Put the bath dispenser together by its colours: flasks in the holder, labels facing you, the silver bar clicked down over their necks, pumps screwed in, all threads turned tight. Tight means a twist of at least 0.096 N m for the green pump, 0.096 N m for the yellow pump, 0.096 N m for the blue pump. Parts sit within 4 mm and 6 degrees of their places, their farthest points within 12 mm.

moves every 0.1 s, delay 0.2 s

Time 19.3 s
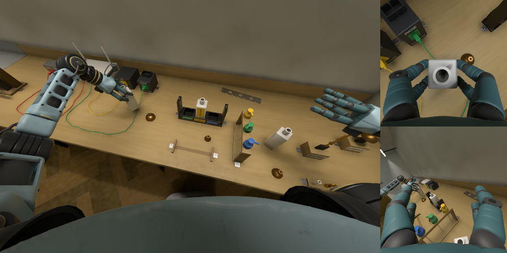C558 R602573319434507575571537560112t519434631i519566631m481566631r481434631e599601220 L418614370539587531561500421043t519528630i519468631m481469631r481529631e395576278

L500442498
L500442498
L500445499
L500453499
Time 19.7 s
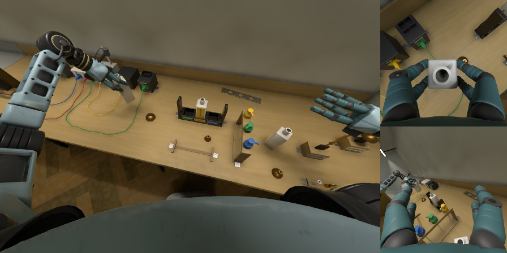C558 R602573319434507575571537560112t519434631i519566631m481566631r481434631e599601220 L419598370539587531561500421043t519528630i519468631m481469631r481529631e394570280

L500465499
L500479499
L500490499
hold
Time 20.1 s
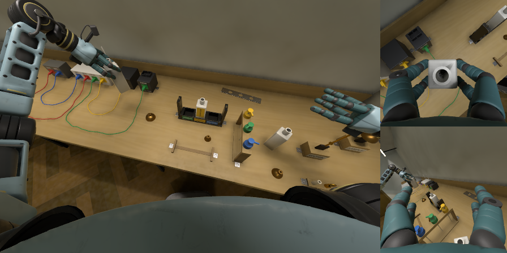C558 R602573319434507575571538560112t519434631i519566631m481566631r481434631e599601220 L419581370539587531561500421043t519528630i519468631m481469631r481529631e395562283

hold
hold
R496499506497501496500
R493498515493502491500
R488497526487504483500
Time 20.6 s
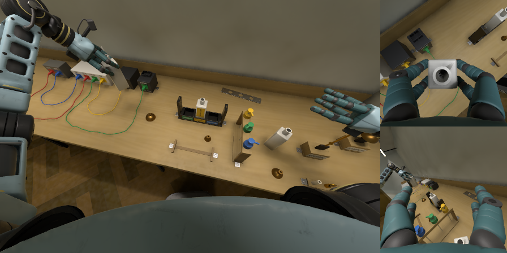C558 R602573319434507575571537560112t519434631i519566631m481566631r481434631e599601220 L419577370540587531561500421043t519528630i519468631m481469631r481529631e395561284

R486497532483505477500
R484497536480507472500
R483496537478507469500
R482496537478508468500
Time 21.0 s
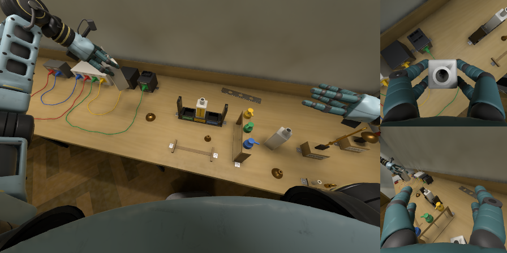C558 R600573325437522575577534554112t519434631i519566631m481566631r481434631e607594223 L419577370539587531561500421043t519528630i519468631m481469631r481529631e395561284

R482496537478508468500
R481496538478509468500
R480496540478509467500
R480497543479509468500
